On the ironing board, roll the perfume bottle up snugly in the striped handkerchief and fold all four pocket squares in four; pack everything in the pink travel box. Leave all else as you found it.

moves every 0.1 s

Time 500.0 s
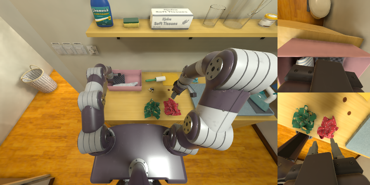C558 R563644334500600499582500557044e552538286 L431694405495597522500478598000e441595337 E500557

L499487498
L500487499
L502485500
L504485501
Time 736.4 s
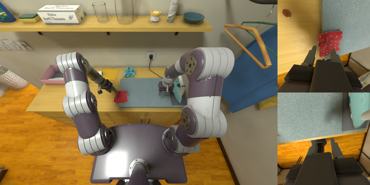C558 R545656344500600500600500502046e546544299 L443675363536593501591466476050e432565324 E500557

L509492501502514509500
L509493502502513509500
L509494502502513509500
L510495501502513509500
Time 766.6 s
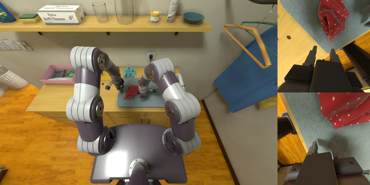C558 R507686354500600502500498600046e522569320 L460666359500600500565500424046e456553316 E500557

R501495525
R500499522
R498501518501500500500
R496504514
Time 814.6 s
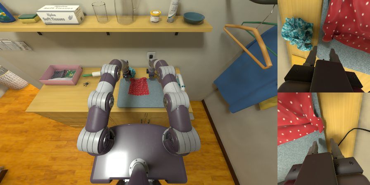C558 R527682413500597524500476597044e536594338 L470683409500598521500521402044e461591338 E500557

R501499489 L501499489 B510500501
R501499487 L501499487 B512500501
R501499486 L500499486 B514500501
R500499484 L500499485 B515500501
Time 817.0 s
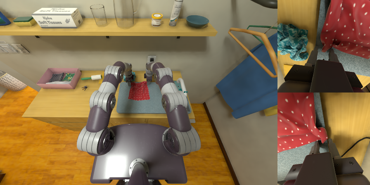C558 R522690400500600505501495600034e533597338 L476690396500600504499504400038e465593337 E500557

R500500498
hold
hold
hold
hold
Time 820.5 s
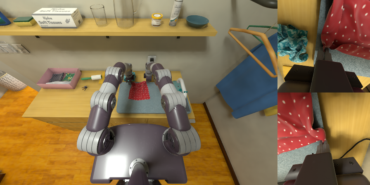C558 R521691402500600505501495600002e532601338 L477691397500600503499503400007e466596338 E500557

hold
hold
hold
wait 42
R500499498500500500495 L500499499501500500495
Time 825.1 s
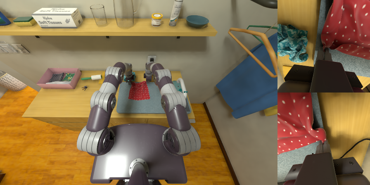C558 R521691402500600505501495600004e532601338 L477691397500600503499503400007e466595338 E500557

hold
L500499498500500500500
hold
L500499499
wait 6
R500499498
hold
hold
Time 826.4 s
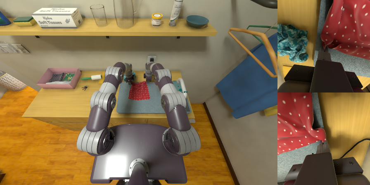C558 R521691402500600505501495600002e532601338 L477691397500600503499503400002e466595338 E500557

R501491497501499500500 L499491498502500500500
R501483495502499500500 L499483497503500500500
R501478493503500500500 L498478496503500500500
R501478491 L498478495503500500500
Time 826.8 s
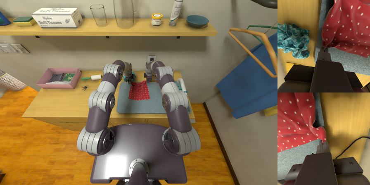C558 R521686400500600508500492600002e533593336 L476686396500600507499507400002e465588336 E500557

R501478489502500500500 L497478493503500500500
R501477487502500500500 L497477491502500501500
R502476484502500500500 L496476489502500501500
R502475482502500500500 L496475487502500500500
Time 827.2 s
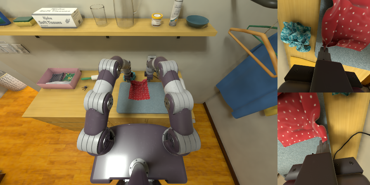C558 R522676395500599512500488599002e533580332 L475677393500599511499511401002e464577332 E500557

R503475481502500500500 L496476486502500500500
R503476480 L496476484502500500500
R502477481 L497477484500500500500
R502478481498500500500 L497478484498500500500
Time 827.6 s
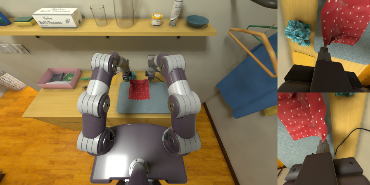C558 R523666388500599514501486599002e534568325 L473667388500599514499514401002e463566325 E500557

R502479481497500500500 L498479483497500500500
R502480481497500500500 L498480482497500500500
R502481480497500500500 L498481481497500500500
R502482481497500500500 L499482481497500500500
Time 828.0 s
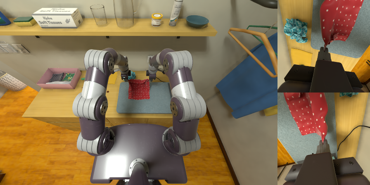C558 R524658380500599511500489599002e535559319 L472658380500599510499510401002e462559320 E500557

R501488487 L500488488
L500495495
hold
hold
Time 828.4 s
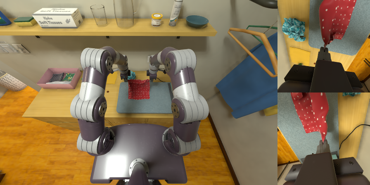C558 R524655377500600509500491600002e535557317 L472655378500600509499509400002e462556318 E500557

hold
hold
hold
L500499498
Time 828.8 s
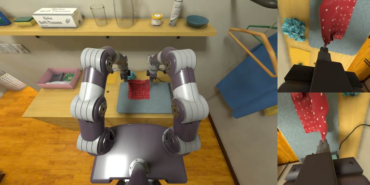C558 R524655377500600509500491600002e536557317 L472655377500600509499509400002e462556318 E500557

hold
hold
hold
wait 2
R502499499 L498499499
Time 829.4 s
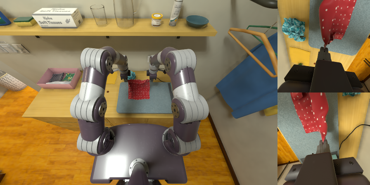C558 R524655377500600509500491600002e535557317 L472655377500600509499509400002e462556317 E500557

R503499499 L497499499
R503499499 L497499499
R503499499 L497499499
R503499499 L497499499
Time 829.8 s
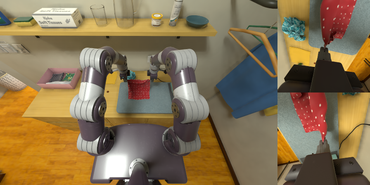C558 R526655377500600509500491600002e536557317 L471655377500600509499509400002e461556317 E500557

R503499499 L497499499
R503499499 L497499498
R503499499 L497499498
R503499499 L497499499
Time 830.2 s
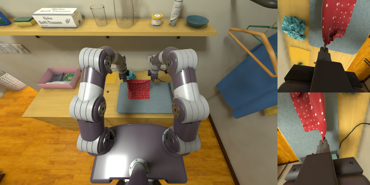C558 R527655377500600509500491600002e537557317 L470655377500600509499509400002e460556317 E500557

R503499499 L497499499
R504499499 L497499499
R503499498 L497499499
R503499498 L497499499
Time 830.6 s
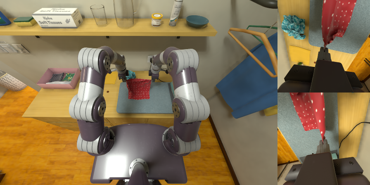C558 R528655377500600509501491600002e537557316 L468655377500600509499509400002e460556317 E500557

R503499499 L496499499
R503499499 L496499499
R503499499 L496499499
R499499499 L501499499
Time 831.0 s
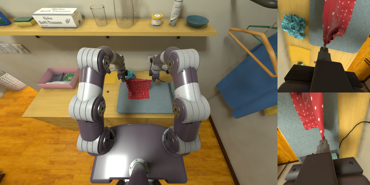C558 R529655377500600509500491600002e538557316 L467655377501600509499509400002e459556317 E500557

hold
R500499499
hold
hold
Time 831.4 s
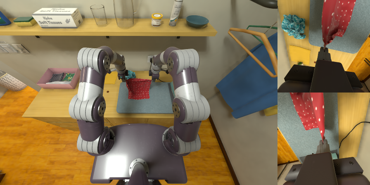C558 R529655377500600509501491600002e538557317 L468655377500600509499509400002e459556317 E500557

hold
hold
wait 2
R500489491499500500500 L499489490
R500479483 L500479482499499501500
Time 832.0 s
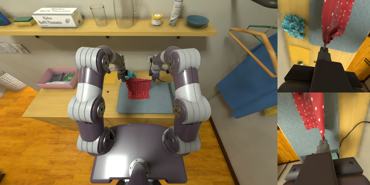C558 R529653375500600508501492600002e538555315 L468653375500600509499509400002e459554315 E500557

R500474478499500500500 L500475478498499501500
R500474477498500499500 L500475478498500500500
R500476480497500499500 L500477479498500500500
R500477481 L500478481498500500500
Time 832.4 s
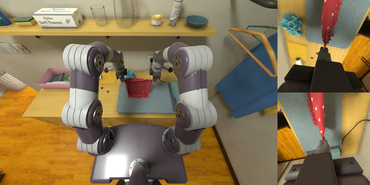C558 R529643367500600506500494600002e538548307 L468643367500600507500507400002e458547308 E500557

R500478481498500500500 L500479481498500500500
R500478481 L500478481
R500479480 L500478480498500501500
R500479480499500500500 L501479480
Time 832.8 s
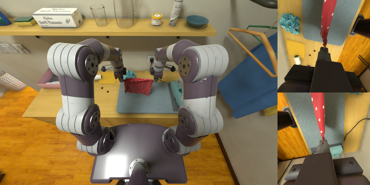C558 R529634359500600506500494600002e539542298 L468634359500600505500505400002e458541299 E500557

R500479481 L501480481
R500480482 L500481481499500500500
R500481482498500500500 L500481482
R500483483e502489486 L500483483499500500500e499496490
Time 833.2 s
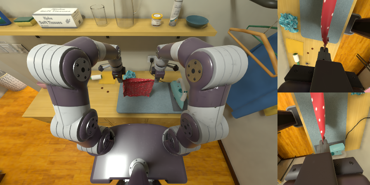C558 R529626352500600504500496600002e540538290 L468626352500600505500505400002e457537290 E500557

R500489488 L500489489
hold
hold
hold
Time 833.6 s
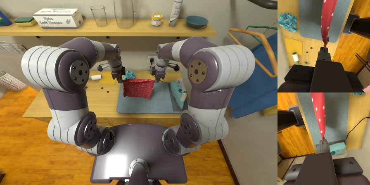C558 R529625350500600503500497600002e541536288 L468625350500600504500504400002e456536287 E500557

hold
L500499498
hold
hold
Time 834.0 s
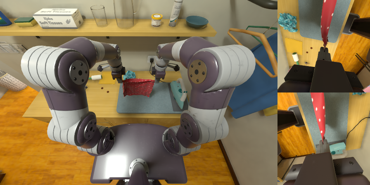C558 R529625350500600503500497600002e541536288 L468625350500600504500504400002e456536287 E500557

hold
hold
hold
hold
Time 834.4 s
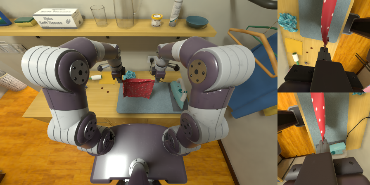C558 R529625350500600503500497600002e541536288 L468625350500600504500504400002e456537287 E500557

hold
hold
hold
hold
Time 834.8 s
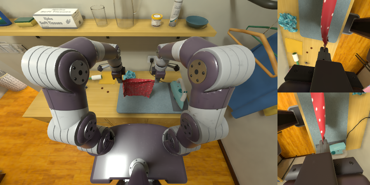C558 R529625350500600503500497600002e541536288 L468625350500600504500504400002e456536287 E500557

hold
hold
hold
hold
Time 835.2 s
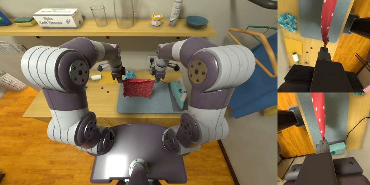C558 R529625350500600503500497600002e541536288 L468625350500600504500504400002e456536287 E500557

hold
hold
hold
hold
hold
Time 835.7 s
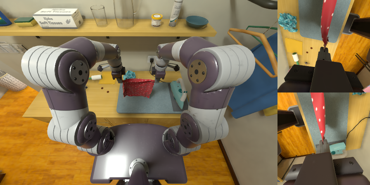C558 R529625350500600503500497600002e541536287 L468625350500600504500504400002e456536287 E500557

hold
hold
hold
R500500487 L500500487499500500500
R500500475499500500500 L500500475
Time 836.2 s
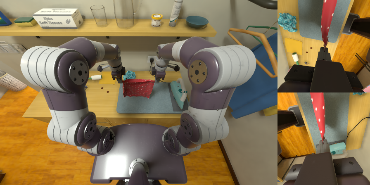C558 R529625348500600503500497600002e541536285 L468625348500600503500503400002e456536285 E500557

R500500469 L500500469498500500500
R500502469498500500500 L499501470
R500503472497500500500 L500503472498500500500
R500504474 L500504474498500499500
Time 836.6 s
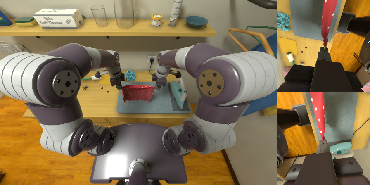C558 R529626337500600501500499600002e542534278 L468626337500600502500502400002e455534278 E500557

R500505474 L500505473
R500506472 L500506471499500500500
R499508470 L500507470
R499509471 L500509472
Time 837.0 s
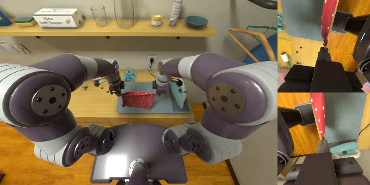C558 R529629325500600501500499600002e544533269 L468629325500600501500501400002e453533269 E500557

R500511477 L500512476
R500514483 L500514483
R500517489 L500517490
R500520494 L500520494
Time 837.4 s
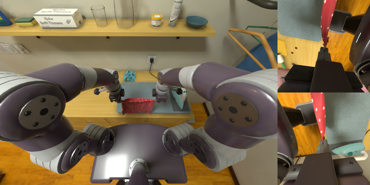C558 R529635317501600500501500600002e544533267 L467635317500600500500500400002e452534266 E500557

R500522497 L500522496
R500523499 L500522499500500500500
R500522505e497504510 L500522506e508499530
R500520514 L500521514
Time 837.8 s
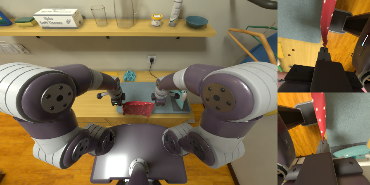C558 R529645317501600500501500600002e542536273 L468645317500600500500500400002e455534275 E500557

R500520523 L500520522
R500520528 L500520528
R500520528 L499520529
R500520526 L500521527
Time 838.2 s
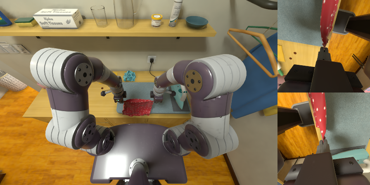C558 R528654327500600499500501600002e539541287 L468654327500600499500499400002e458539290 E500557

R501520526 L500521526
R501521526 L500520526
R501520526 L500519527
R500519526 L500519526
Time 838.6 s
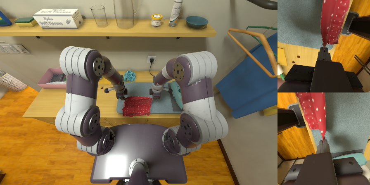C558 R529664338500600500501500600002e537548301 L468664339500600499500499400002e460547304 E500557

R500517525 L499517524
R500515524 L499516523502500500500
R501514523502500501500 L500514522
R501513522 L500513522502500500500
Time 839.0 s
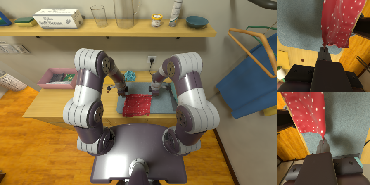C558 R529671349500600500500500600002e537556310 L468671349500600500500500400002e461554313 E500557

R501512521502500500500 L500512522502500500500
R500512522503500500500 L500512522502500500500
R500511523 L500511523502500500500
R500510524502500500500 L500511524502500500500
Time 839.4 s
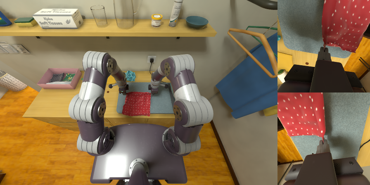C558 R529677358500600502500498600002e536563317 L468677359500600502499502400002e461561320 E500557

R501509526503500500500 L500510525503500500500
R501509527504500500500 L499509527504500500500
R501508529504500500500 L500507529504500500500
R500507530504500499500 L500507530504500500500
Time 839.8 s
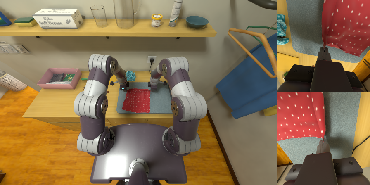C558 R529681370500600506500494600002e536570323 L468681370501600506499506400002e461568326 E500557

R500506531504500499500 L500507531504500501500
R500505530504500500500 L499505530504500501500
R501503519 L499502519
L500500506
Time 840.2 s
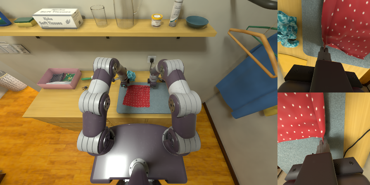C558 R529684381500600510500490600002e536576328 L468684382500600509499509400002e461575330 E500557

hold
hold
hold
hold
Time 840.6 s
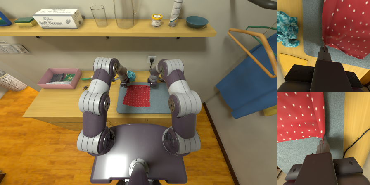C558 R529684382500599511500489599002e536576328 L468684382500599510499510401002e461575330 E500557

R500499501 L499500501
hold
hold
hold
L500499499
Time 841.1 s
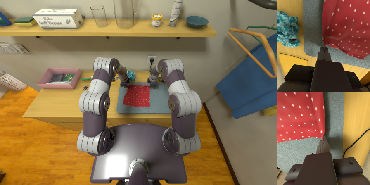C558 R529684382500599511500489599002e536576328 L468684382500599510499510401002e461575330 E500557

R500501501 L500500501501500500500
R500502503501501500500 L500501504
R500502505 L499501506501500500500
R501502505502500500500 L499501506502500500500
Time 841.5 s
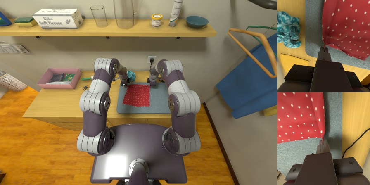C558 R529685384500599511501489599002e536578329 L468685385500599511499511401002e461576331 E500557

R501502505502500500520 L500501505502500500520
R500501505 L500501504502500500500
R500500505501500500500 L500500505
R500500505 L500500505501500500500
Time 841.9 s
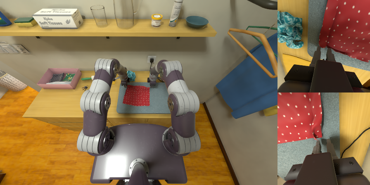C558 R529686387500599513501487599022e536579330 L468686387500599513499513401022e461578332 E500557

R500500505502500500518 L500500505501500500518
R500499506 L500499506
R500499506 L500499507
R500499506 L500499506
